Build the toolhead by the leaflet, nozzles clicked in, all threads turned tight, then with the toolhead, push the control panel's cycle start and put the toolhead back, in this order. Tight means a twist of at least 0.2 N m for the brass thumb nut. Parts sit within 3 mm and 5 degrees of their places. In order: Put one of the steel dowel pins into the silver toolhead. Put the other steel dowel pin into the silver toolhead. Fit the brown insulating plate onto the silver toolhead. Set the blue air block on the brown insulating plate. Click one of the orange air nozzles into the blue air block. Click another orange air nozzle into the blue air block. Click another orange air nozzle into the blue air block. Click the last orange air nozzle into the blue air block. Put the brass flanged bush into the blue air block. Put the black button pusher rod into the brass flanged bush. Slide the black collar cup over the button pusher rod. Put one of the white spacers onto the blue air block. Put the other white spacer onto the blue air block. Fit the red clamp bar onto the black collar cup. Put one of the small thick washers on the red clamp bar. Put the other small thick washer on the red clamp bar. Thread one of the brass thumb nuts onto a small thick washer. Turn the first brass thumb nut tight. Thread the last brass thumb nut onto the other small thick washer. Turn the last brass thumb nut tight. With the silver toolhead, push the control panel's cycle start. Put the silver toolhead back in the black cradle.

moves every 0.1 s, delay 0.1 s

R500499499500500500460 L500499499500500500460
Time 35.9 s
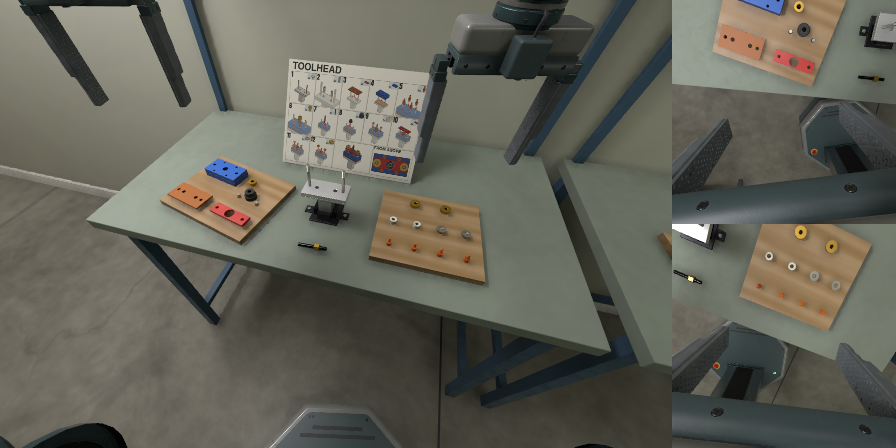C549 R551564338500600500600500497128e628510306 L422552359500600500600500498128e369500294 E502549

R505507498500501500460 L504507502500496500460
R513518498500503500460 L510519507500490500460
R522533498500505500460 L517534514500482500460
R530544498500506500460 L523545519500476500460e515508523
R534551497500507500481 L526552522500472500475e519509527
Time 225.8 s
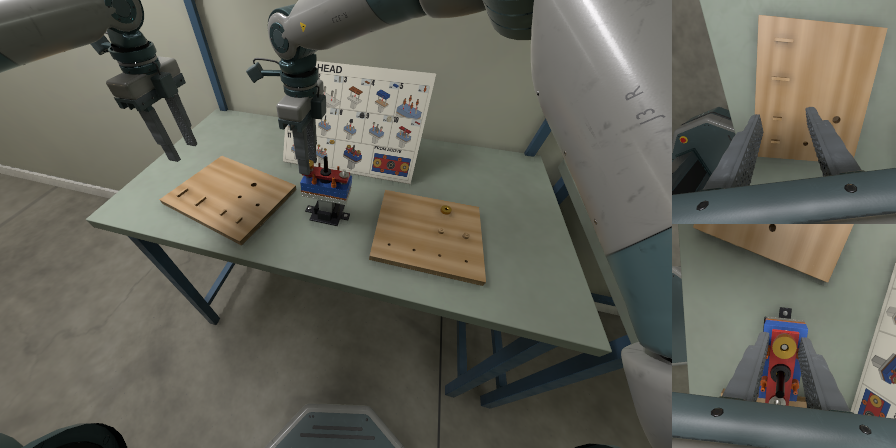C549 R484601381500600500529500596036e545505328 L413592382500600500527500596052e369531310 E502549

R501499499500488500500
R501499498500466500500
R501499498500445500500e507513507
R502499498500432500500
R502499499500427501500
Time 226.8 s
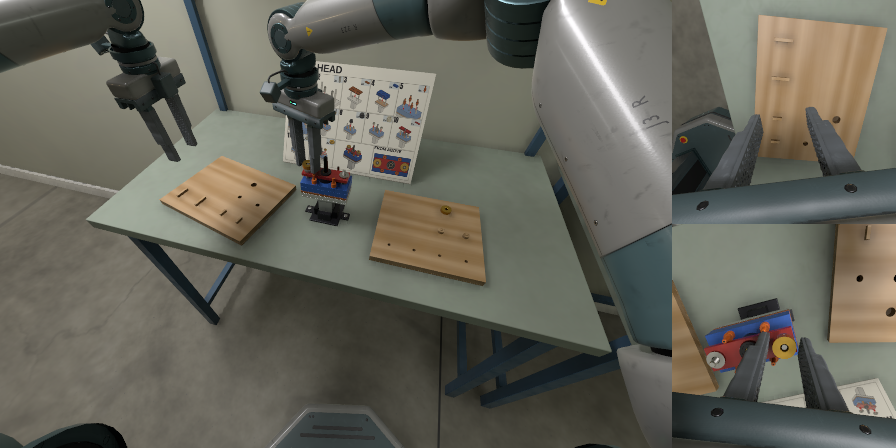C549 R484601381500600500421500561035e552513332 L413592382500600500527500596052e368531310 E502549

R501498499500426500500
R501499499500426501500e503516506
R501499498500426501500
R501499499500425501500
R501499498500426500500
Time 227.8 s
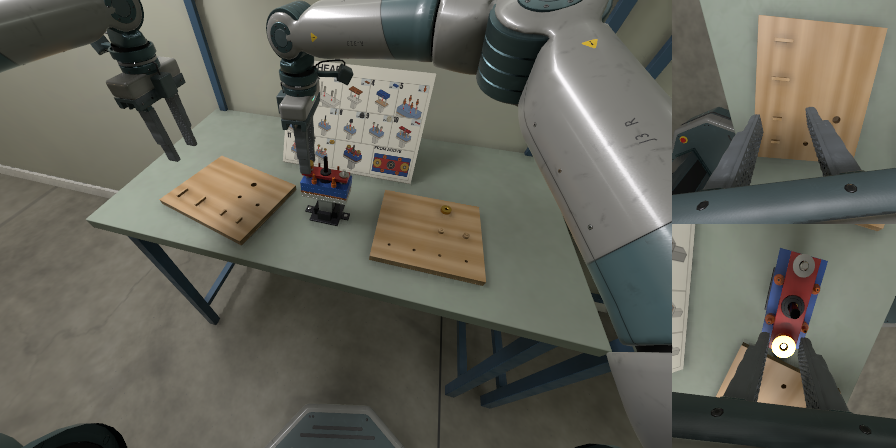C549 R484600381500600500495500400035e557525336 L413592382500600500527500596052e368531310 E502549

R501498499500426501500
R501499498500426501500
R500499498500426501500
R501499498500426500500
R501499499500426500500
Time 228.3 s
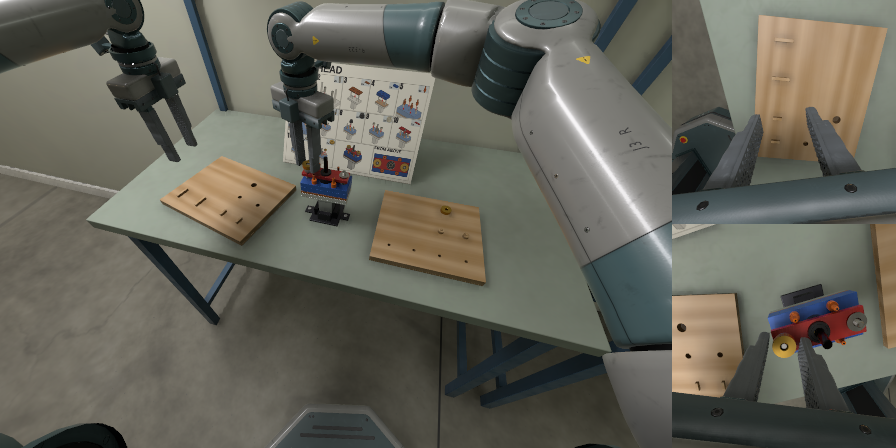C549 R484600381500600500583500445035e558529337 L413592382500600500527500596052e368531310 E502549

R501499499500425500500
R501499499500425500500e497507501
R501498499500425500500
R501499498500438500500
R501499498500460500500
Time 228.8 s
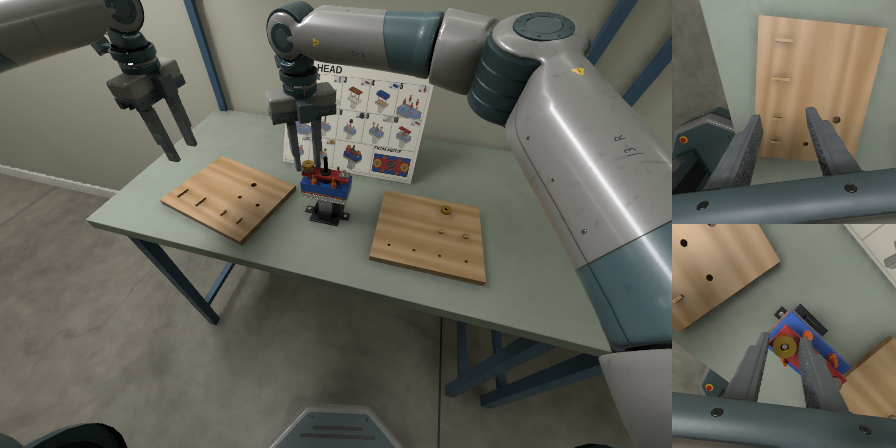C549 R484600381500600500594500534035e558532338 L413592382500600500527500596052e368531310 E502549

R501499499
hold
hold
hold
R501499498500500500465
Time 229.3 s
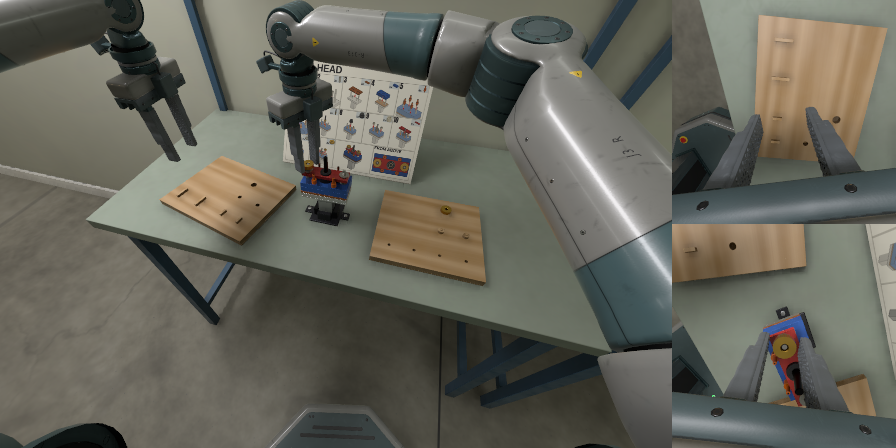C549 R484600381500600500569500572035e558533338 L413592382500600500527500596052e368531310 E502549

hold
hold
hold
R501499498500504500500
R501499498500523500500
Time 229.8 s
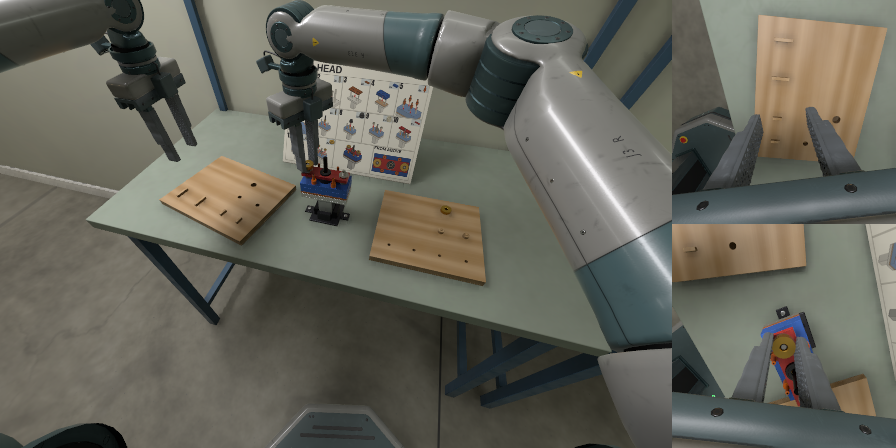C549 R484600381500600500569500572026e558533338 L413592382500600500527500596052e368531310 E502549

R501499498500545500500
R501499499500563500500
R501499499500571500500
R501499499500574500500
R501499498500575500500e494492499
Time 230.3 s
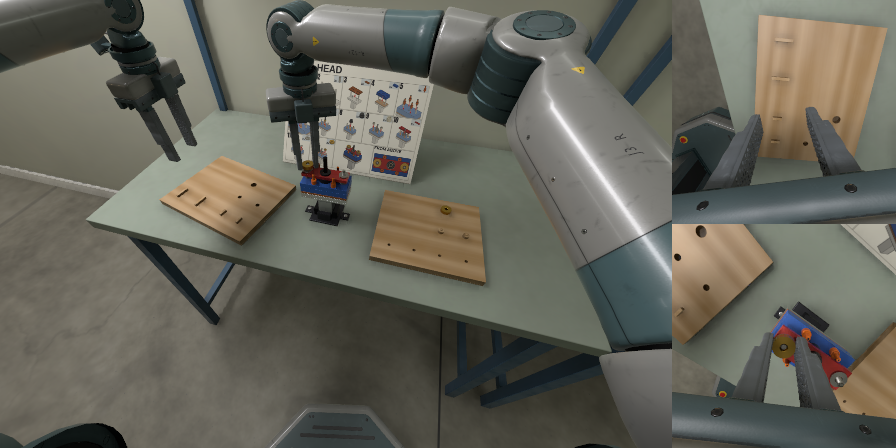C549 R484600381500600500599500512026e558532338 L413592382500600500527500596052e368531310 E502549

R501499498500575499500
R501499498500575499500
R500499498500574499500
R501499498500574500500
R501499498500574500500
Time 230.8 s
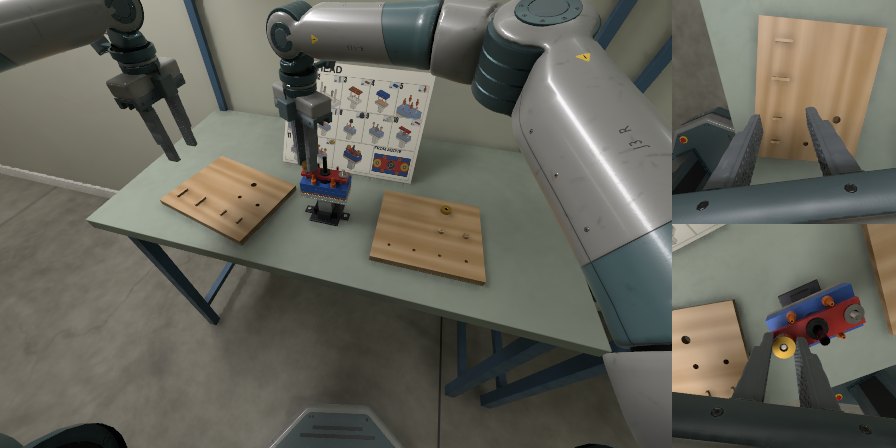C549 R484600381500600500561499420026e557528337 L413592382500600500527500596052e368531310 E502549

R501499498500575500500e494490497
R501499498500575500500
R500499498500575499500
R500499498500574499500
R501499498500574500500
